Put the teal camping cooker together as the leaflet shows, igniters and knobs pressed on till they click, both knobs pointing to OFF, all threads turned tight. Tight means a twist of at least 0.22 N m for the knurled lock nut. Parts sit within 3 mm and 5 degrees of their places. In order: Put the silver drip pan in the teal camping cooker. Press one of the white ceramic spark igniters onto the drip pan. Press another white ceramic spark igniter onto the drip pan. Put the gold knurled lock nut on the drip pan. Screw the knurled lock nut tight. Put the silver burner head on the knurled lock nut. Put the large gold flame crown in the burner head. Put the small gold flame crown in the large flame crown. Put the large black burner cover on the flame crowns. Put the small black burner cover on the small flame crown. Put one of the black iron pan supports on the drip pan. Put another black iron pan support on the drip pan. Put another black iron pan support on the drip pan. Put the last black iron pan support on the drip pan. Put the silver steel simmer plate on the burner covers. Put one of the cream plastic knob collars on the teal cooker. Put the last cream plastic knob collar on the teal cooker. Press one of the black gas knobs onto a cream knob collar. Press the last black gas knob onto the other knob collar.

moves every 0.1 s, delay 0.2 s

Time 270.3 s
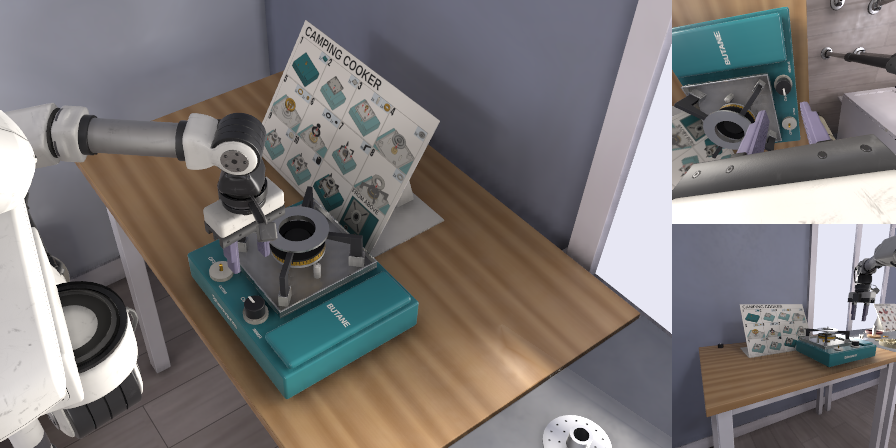C544 R463715461498600503422500438045e374663459

hold
hold
hold
B503502503
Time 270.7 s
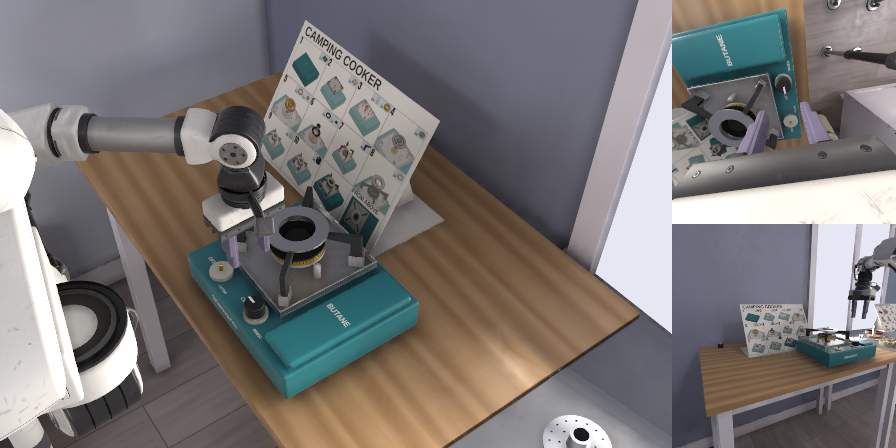C544 R463715461498600503421500438045e375663459

B509506512
R500501501 B519512525
B529519539
B537526551
B543532561
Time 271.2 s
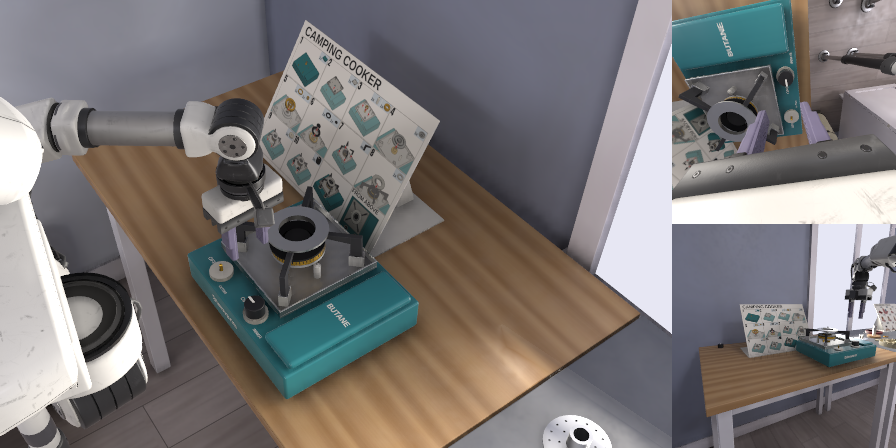C544 R462714467497600503423500436045e374663463

B548536569
B552538574
B554539576
B553539575
